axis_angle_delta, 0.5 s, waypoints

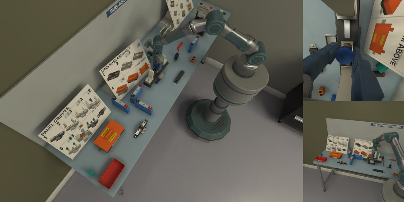R 525 462 131, 1 1 -100, 100 2 1, 36. Base. Camera -131 1174 1334, 32 -35 -88, -66 -75 6

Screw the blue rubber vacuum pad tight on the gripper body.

position: -0.3 -1.1 -0.1; rotation: -0.01 0.02 -1.00 31.5; gripper: 2.6
base: 0.0 0.0 0.0
